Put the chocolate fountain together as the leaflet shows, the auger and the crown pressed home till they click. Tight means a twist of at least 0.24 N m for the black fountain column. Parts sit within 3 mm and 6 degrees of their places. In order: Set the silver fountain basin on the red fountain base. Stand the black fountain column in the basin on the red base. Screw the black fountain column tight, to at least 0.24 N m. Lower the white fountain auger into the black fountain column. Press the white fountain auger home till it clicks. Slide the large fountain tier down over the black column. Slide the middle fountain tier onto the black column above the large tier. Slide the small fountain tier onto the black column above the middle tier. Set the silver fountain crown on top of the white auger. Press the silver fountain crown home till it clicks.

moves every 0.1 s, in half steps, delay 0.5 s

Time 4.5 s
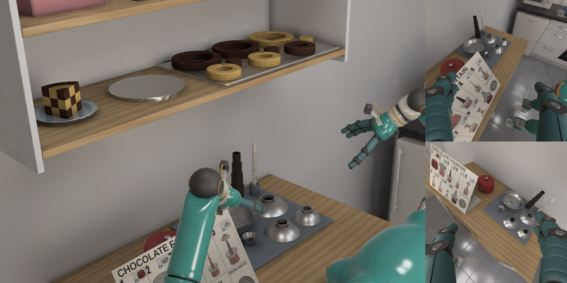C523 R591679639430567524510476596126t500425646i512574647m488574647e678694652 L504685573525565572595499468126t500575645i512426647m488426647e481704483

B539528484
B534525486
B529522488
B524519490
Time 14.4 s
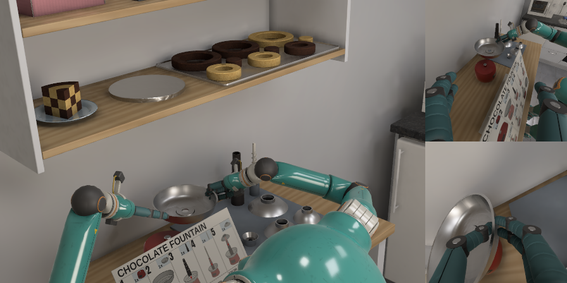C523 R488736679425555536565553554000t500491645i512505645m488508646e602730659 L447688575530556577593500464126t500575645i512426647m488426647e419713484

R495532496499496502500
R500518500
hold
hold
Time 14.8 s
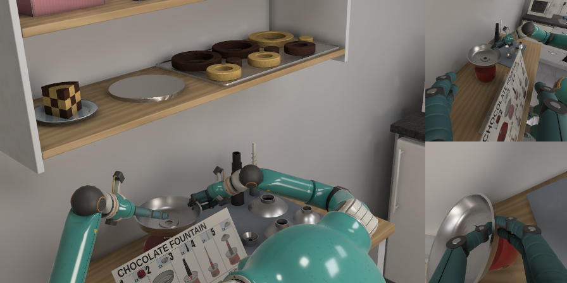C523 R477741668423556530561553558000t500491645i512505645m488508646e591735659 L447688575530556577593500464126t500575645i512426647m488426647e419713484

Ri500481490
R500500500
R500506500
R501514498
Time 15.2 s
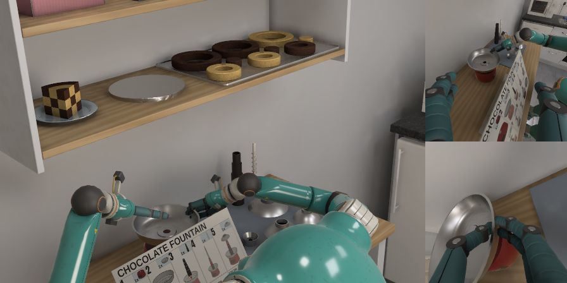C523 R476746667422556529560553560000t500491645i512505645m488508646e592737658 L447688575530556577593500464126t500575645i512426647m488426647e419714484

R501518498
R500518500
R500520500500500500500
R500524500
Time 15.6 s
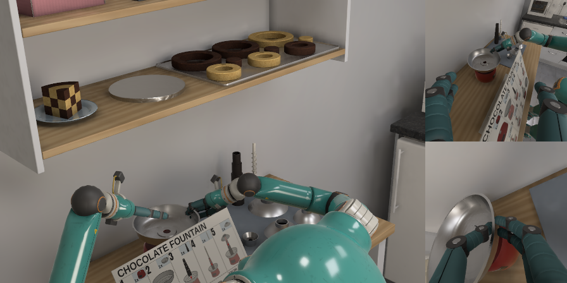C523 R476746667422556529560553560000t500491645i512505645m488508646e592738658 L447688575530556577593500464126t500575645i512426647m488426647e419714484

R502522501
R502520501
hold
hold
